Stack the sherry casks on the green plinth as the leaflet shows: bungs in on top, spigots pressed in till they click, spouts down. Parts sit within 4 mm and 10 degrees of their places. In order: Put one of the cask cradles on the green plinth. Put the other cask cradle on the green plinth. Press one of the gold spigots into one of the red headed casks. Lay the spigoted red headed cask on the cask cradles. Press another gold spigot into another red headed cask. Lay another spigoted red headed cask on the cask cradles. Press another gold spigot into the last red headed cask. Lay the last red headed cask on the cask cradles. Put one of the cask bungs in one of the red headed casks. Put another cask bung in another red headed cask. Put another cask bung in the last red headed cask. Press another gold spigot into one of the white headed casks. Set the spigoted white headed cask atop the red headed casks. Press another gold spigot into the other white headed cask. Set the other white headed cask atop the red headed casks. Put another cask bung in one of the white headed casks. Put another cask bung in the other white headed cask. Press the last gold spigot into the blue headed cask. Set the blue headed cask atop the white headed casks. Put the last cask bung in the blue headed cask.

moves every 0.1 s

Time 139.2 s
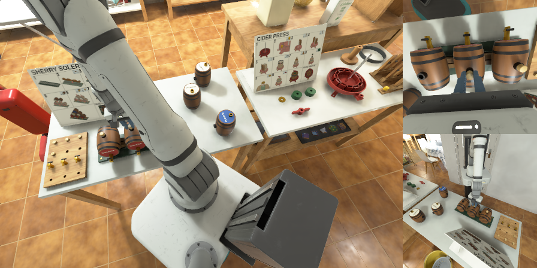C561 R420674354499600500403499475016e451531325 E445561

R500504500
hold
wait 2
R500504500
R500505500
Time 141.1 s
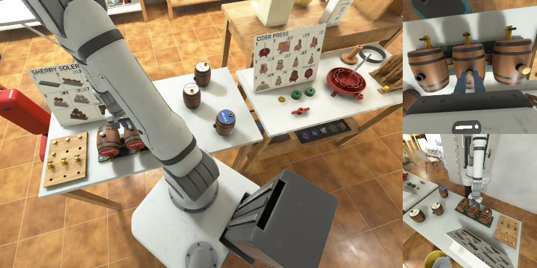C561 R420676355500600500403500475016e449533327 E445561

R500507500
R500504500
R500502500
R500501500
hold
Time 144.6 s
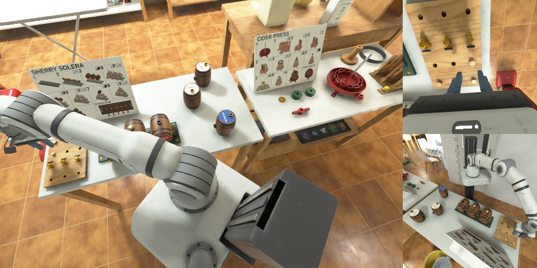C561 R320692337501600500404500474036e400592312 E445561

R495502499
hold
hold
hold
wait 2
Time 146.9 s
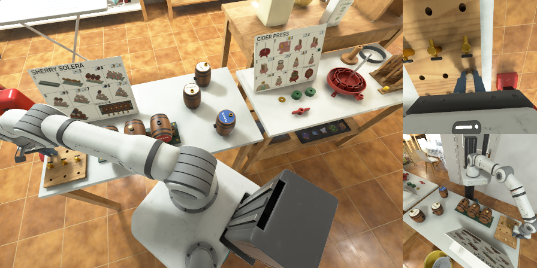C561 R320705334500600500404500474017e398602311 E445561

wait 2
R500499500
R501497500
R501492500
R501487500
R504480502
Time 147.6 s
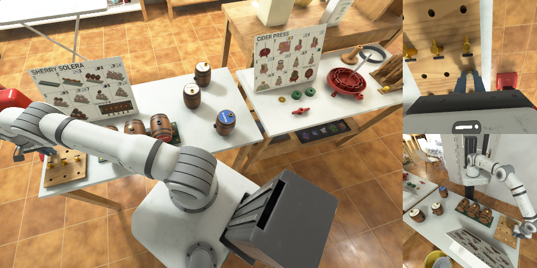C561 R320703334500600500404500474016e398599311 E445561

R509475505
R520471510
R531471514
R543472517
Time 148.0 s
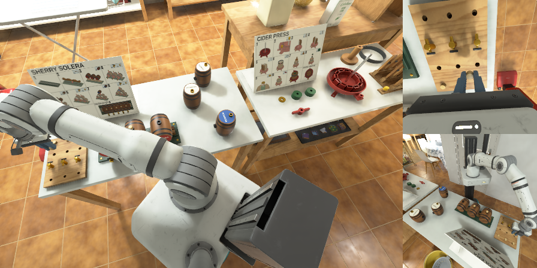C561 R327692338500600500404500474016e403583313 E445561

R551474519
R555475520
R557476519
R558478517
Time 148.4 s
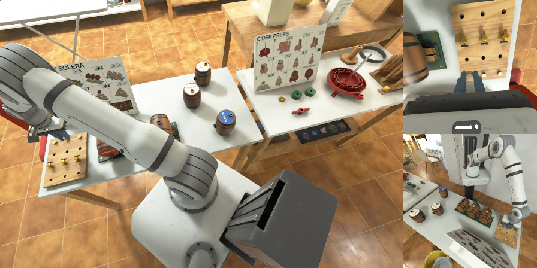C561 R348682345499600500404499474016e414562317 E445561

R558479516
R559480515
R559481515
R560483513
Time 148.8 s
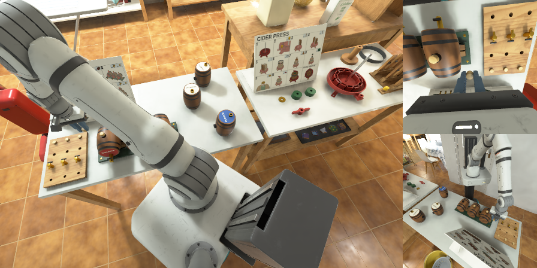C561 R372673352499600500404499474016e428546320 E445561

R561485512
R562487511
R562488511
R562490510
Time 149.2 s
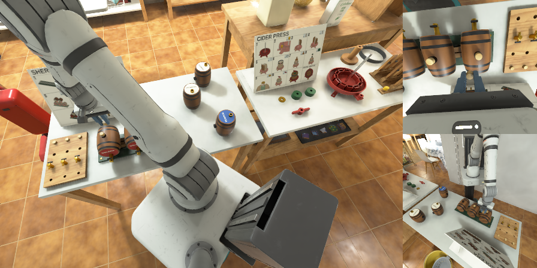C561 R397668356499600500404499474016e443535322 E445561

R562493510
R562495509
R562497509
R563499509
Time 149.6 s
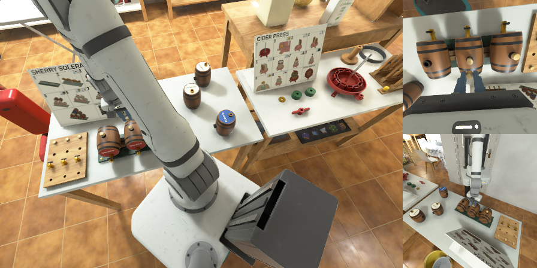C561 R423665360499600500403499474016e457528323 E445561

R562501508
R555502506
R546503505
R532502504
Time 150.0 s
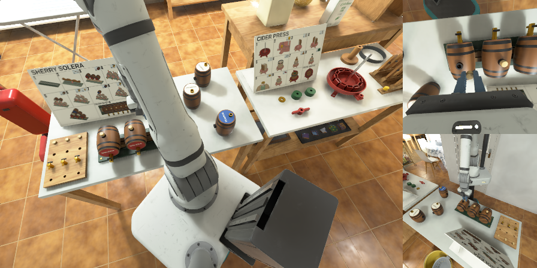C561 R445666363499600500403499474016e468524326 E445561

R519502502
R508501501
hold
hold
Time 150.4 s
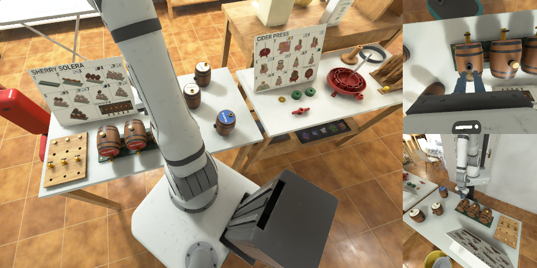C561 R450667363500600500404500474016e470524326 E445561

hold
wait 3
R501502500500500501500
R501506499
R502511498500499502500
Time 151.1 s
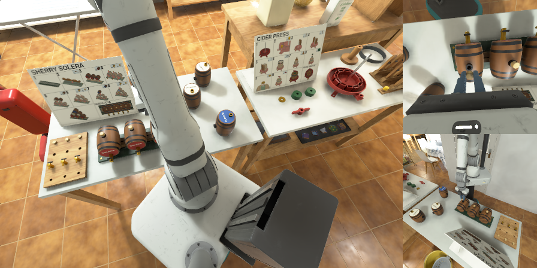C561 R450668363499600500403499474016e470525327 E445561

R502514498
R501514499500500501500
R500512500
R500508500
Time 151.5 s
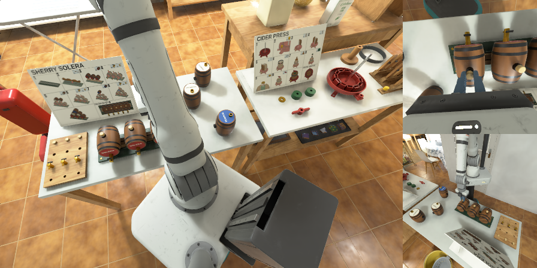C561 R451673363498600500404498473016e468528332 E445561

R500505500
hold
hold
hold
R500502500
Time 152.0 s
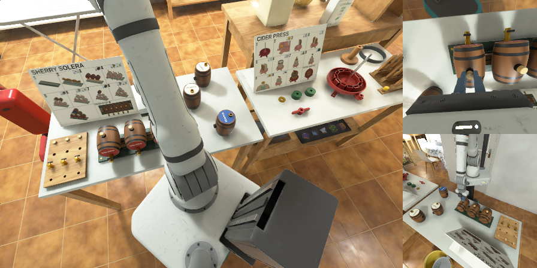C561 R451674363498600500404498473016e468528333 E445561

R500504500
R500507500
R500510500
R499511500
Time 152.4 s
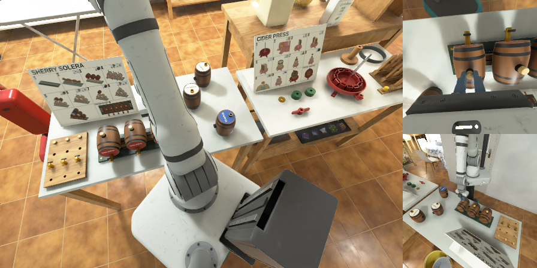C561 R451675363497600500404498473016e467529334 E445561

R499512500
R499514500499500500500
hold
R500513499
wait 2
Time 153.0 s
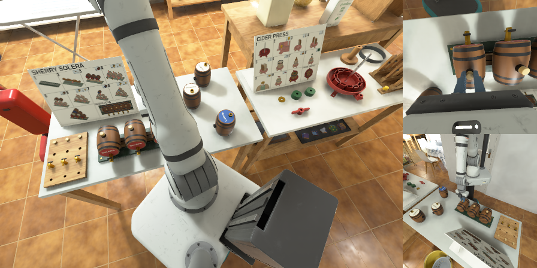C561 R451676363497600500404497474016e467529335 E445561

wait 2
R500511500
R500509500
R500507499
R500504499
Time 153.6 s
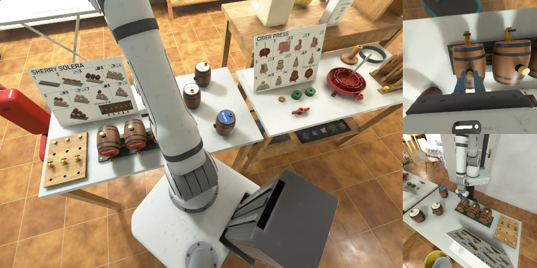C561 R451675363497600500404498474016e467529334 E445561

R500502499
R500501500
R500500500
R500500500500500500512
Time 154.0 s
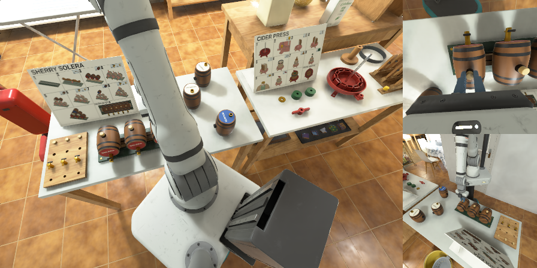C561 R451675363497600500404497474016e468529334 E445561

hold
hold
hold
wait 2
R500498500
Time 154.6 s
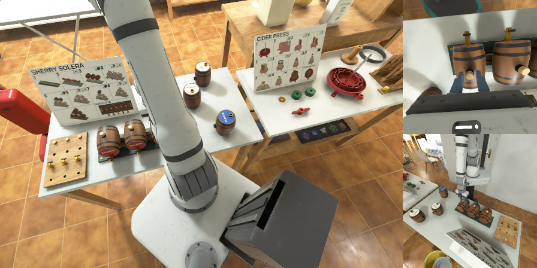C561 R451676363497600500404497474028e467529334 E445561

R499494499500500500506
R495486497
R488480494
R477476488501500500500
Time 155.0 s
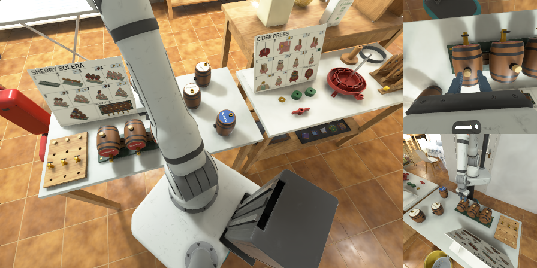C561 R450672362497600500404497474034e468526329 E445561

R467477482502500501500
R457482476503500501500
R450488473503500501500
R446494472503500500500
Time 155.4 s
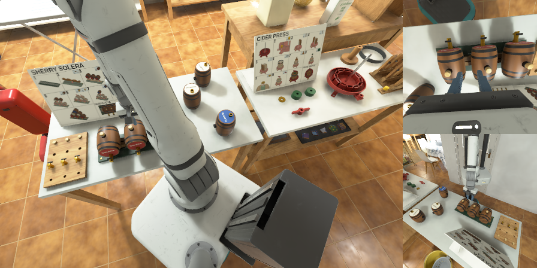C561 R432663353497600504404498473034e464522317 E445561

R444498472503500501500
R444503472504500501500
R444507474504500501500
R443512476503500501500
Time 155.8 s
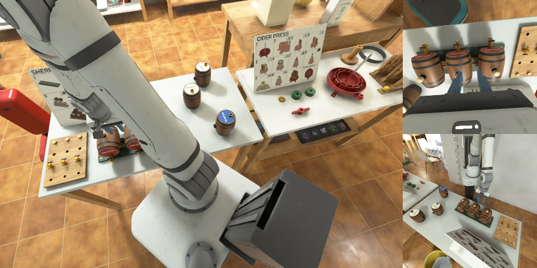C561 R410663342497600509404499473034e452525310 E445561

R443516478503500501500
R443520480503500501500
R444522482503499501500
R444524486503499502500
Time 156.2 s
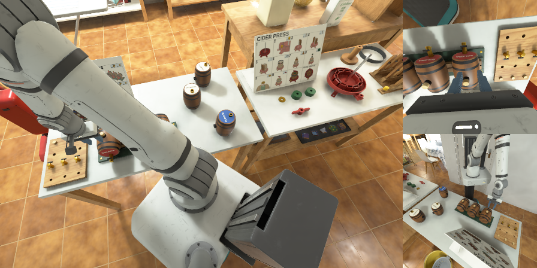C561 R387671333496599514404500473034e436533307 E445561

R444526489503500502500
R444529492503500501500
R446529494503500501500
R453526497503500501500
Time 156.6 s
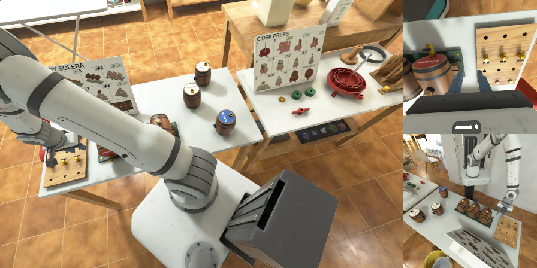C561 R364682329495598518404500473034e420548304 E445561

R462522499
R475515501501500501500
R485509501501500501500
R494503500
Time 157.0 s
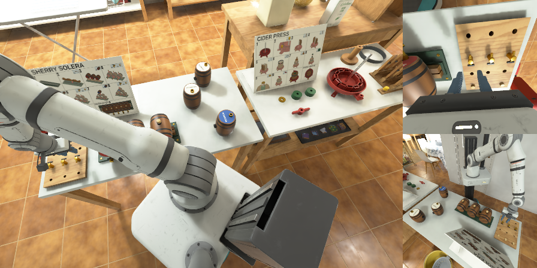C561 R353689329495598520404500473034e412558303 E445561

hold
hold
hold
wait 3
R500503500
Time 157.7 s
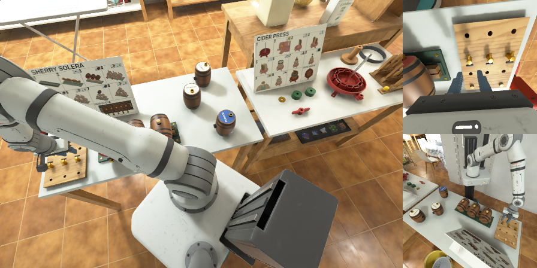C561 R352689329494598520404500473034e412558303 E445561

R500508499
R500515498
R500519498499500500500
R501520498
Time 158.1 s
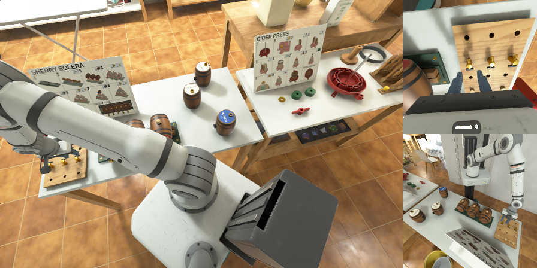C561 R352693329494598520404500473034e410561303 E445561

R501518499
R501513499
R500507499
hold
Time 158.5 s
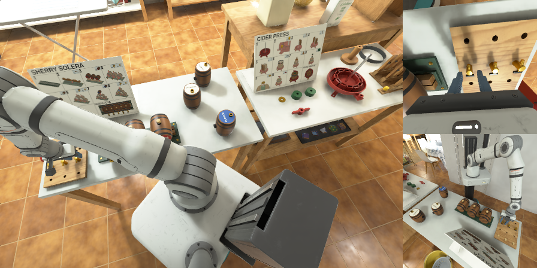C561 R353700328494598520404500473034e408565304 E445561

hold
R500500500500500500466
hold
hold
hold
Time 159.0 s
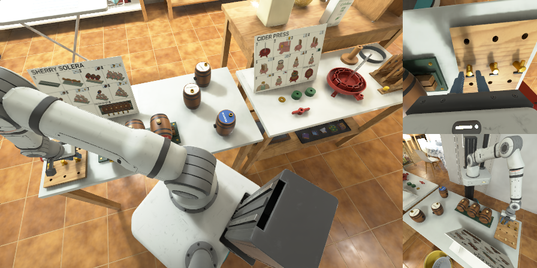C561 R352700328494598520404500473027e407565304 E445561

hold
hold
R500499500
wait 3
R500499500
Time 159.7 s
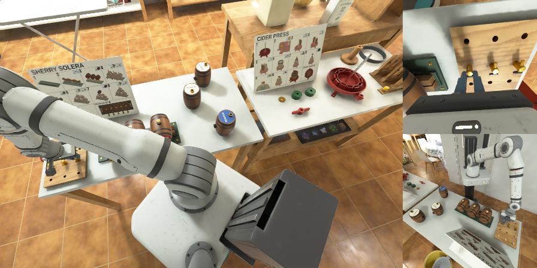C561 R352700328494598520404500473014e407565304 E445561

R500496500
R500491500
R501486501
R504477504500498500500
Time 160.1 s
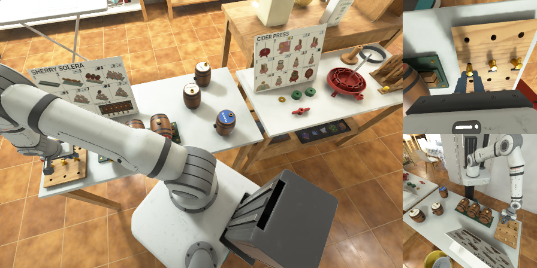C561 R353696328494598520404500473014e409563304 E445561

R508469510500496500500
R517463518500493500500
R525462527500490499500
R531463534500487499500
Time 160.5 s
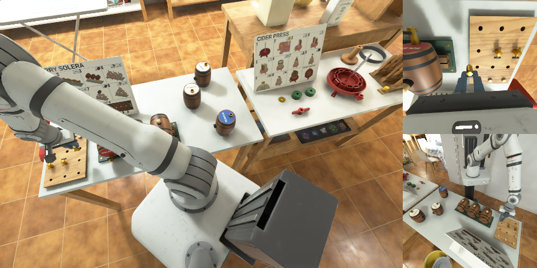C561 R359683335493598519407500464014e417551307 E445561

R536465538500485500500
R539468540500484500500
R541471541500484499500
R542475542500483499500
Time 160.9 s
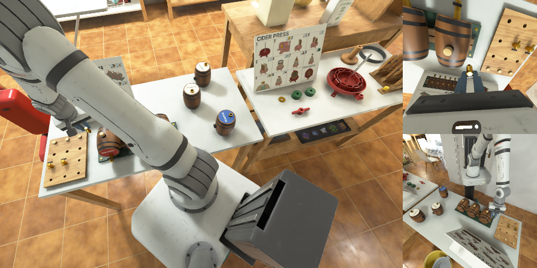C561 R374670351488598517417499445014e432539315 E445561

R544478542500483499500
R545481543500483500500
R545483543500483500500
R546486543500483499500
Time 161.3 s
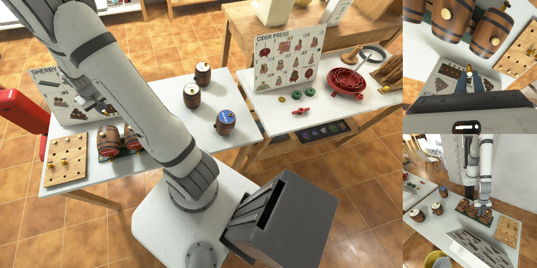C561 R392662368484598513432499427014e447532322 E445561

R547488542501483499500
R547491542501483499500
R548493542500483500500
R548495542500483500500
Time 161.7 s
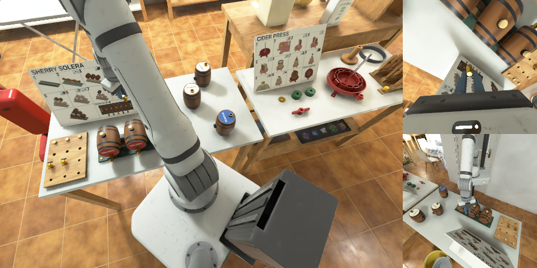C561 R414658388482598509453499412014e459530330 E445561

R549496542500483500500
R549498542501483499500
R549499542501483499500
R549501541500483500500
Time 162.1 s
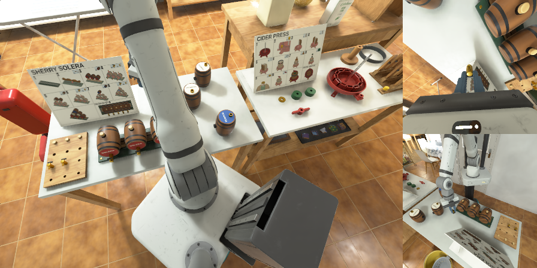C561 R433657405480598505475500403014e469533340 E445561

R550501541500483500500
R550503541500483500500
R550503541501484500500
R550504540501484499500
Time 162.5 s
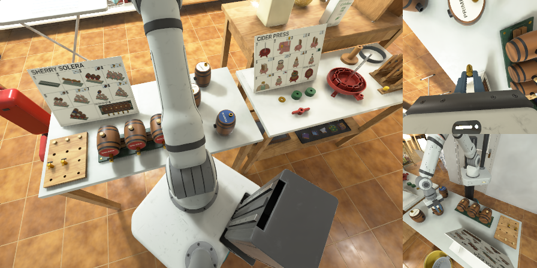C561 R454658422479598500498500400014e479539350 E445561

R551504540501483499500
R551505540500483500500
R551505540500483500500
R552505540500483500500
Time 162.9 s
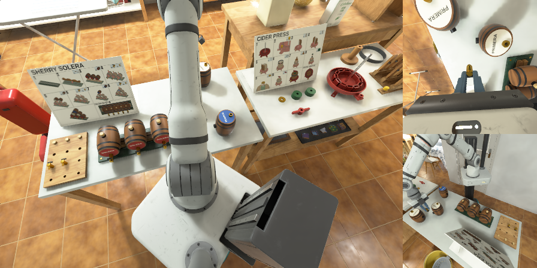C561 R475660438480598495523500403014e489549361 E445561

R552504539501483500500
R551504539500483500500
R549503538500484499500
R543503532500486499500
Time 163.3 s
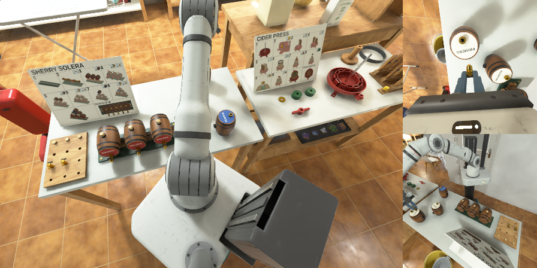C561 R495662453481598490545499411014e499565372 E445561

R536502525501488500500
R524500515501492500500
R513500509501496500500
R505499504
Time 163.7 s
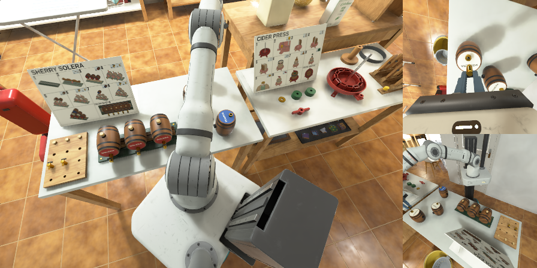C561 R504662459482598489554500416014e504577377 E445561

hold
R500499500500500500500
hold
hold
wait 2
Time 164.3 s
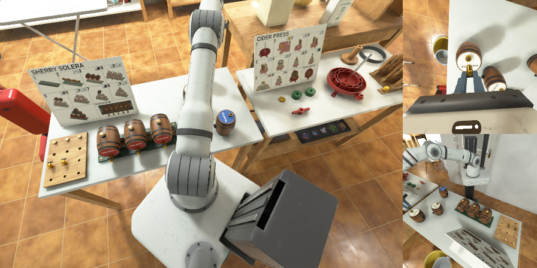C561 R504662459482598489554500416014e504577377 E445561

R500502501
R501505502
R502509502
R503511502
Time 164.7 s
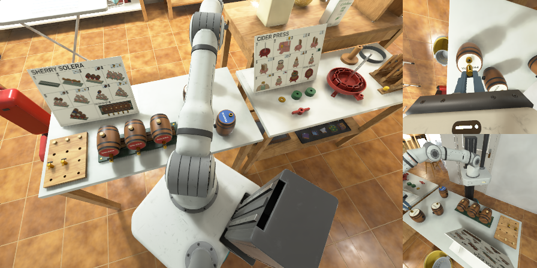C561 R505664460482598489554500416014e505579378 E445561

R502514502
R501514502
R501512501500499500500
R500509500
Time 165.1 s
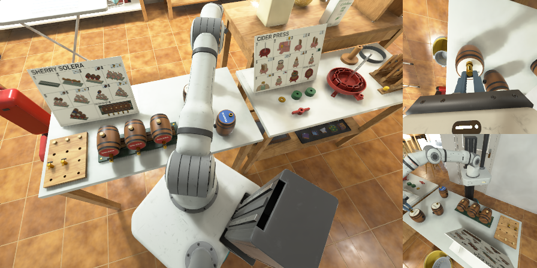C561 R505670460482598489554500416014e505583379 E445561

R500506500
hold
R500502500
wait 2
R500504500
R500505500
R499509500
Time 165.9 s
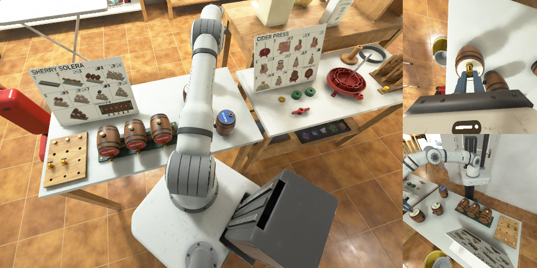C561 R505670461482598489555500416014e505584379 E445561

R499513500
R499517500
R499520499
R499521499
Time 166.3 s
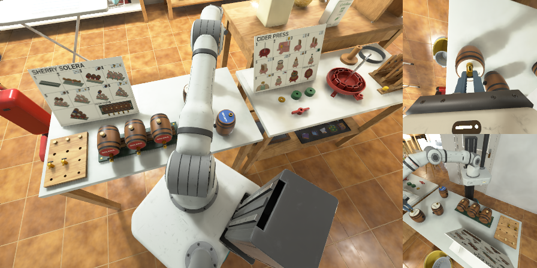C561 R505671462482598490554501416014e505585380 E445561

hold
R499521499
R499520499
R499518500
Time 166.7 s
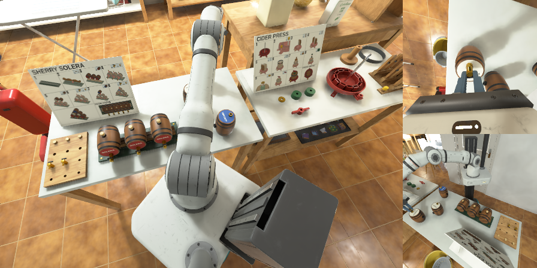C561 R505671462482598490554501416014e505585381 E445561

R499515500
R499511500
R499506500
R499501500
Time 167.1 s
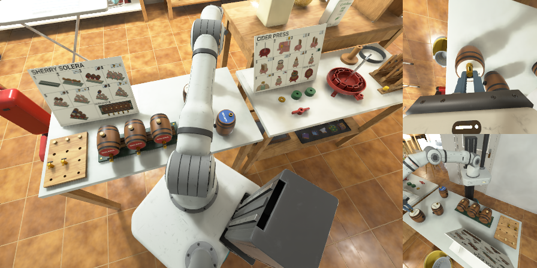C561 R505671461482598489554501416014e505584380 E445561

R500497500
R500495500
hold
R500495500
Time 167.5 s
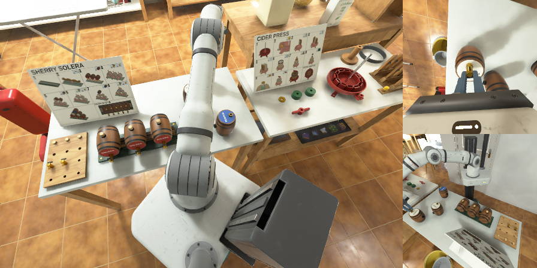C561 R506670461483598489555500416014e505584379 E445561

hold
hold
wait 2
R500499499
R500500499
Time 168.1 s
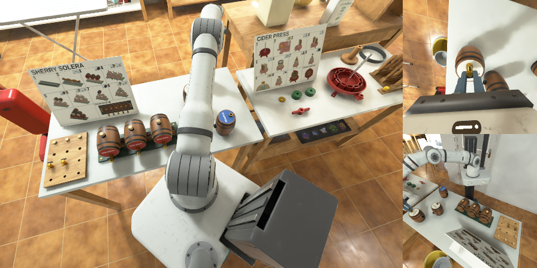C561 R505670461483598489555500416014e505584379 E445561

R500501500
R500501500
R500501500
R500500499
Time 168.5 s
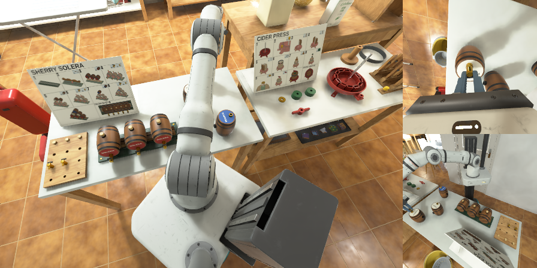C561 R505671460483598489555500416014e505584379 E445561

hold
R500500499500500501510
hold
hold
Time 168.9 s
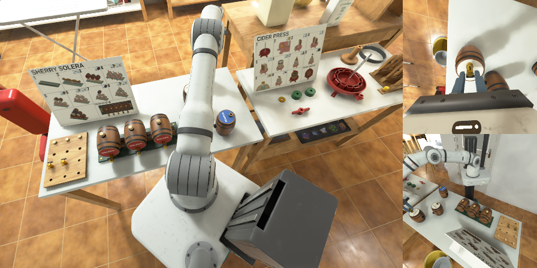C561 R505671461482598489555501416024e505584379 E445561

R500500500
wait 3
R500500500500500499540
R499499499501500497540
R497498498503501494540
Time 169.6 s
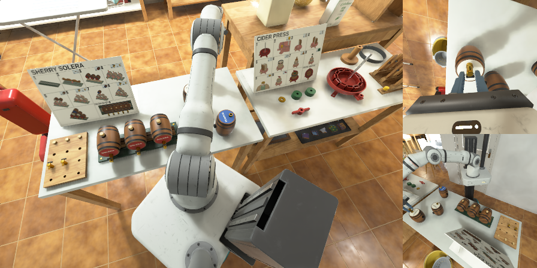C561 R505671461483598489555500416024e505583379 E445561

R494499497506501490540
R493501494509501485540
R491502492511501481540
R489502491513500478540
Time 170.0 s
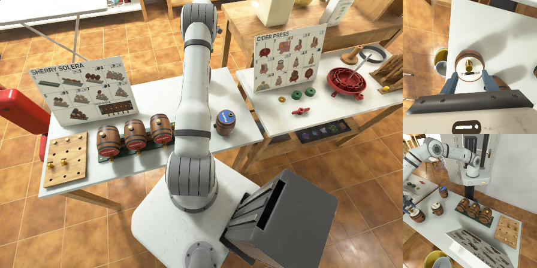C561 R503671458502600500553499415061e498571375 E445561

R488502491514499478540
R487501492513499479538
R487501492513500481500
R487501493512500482500
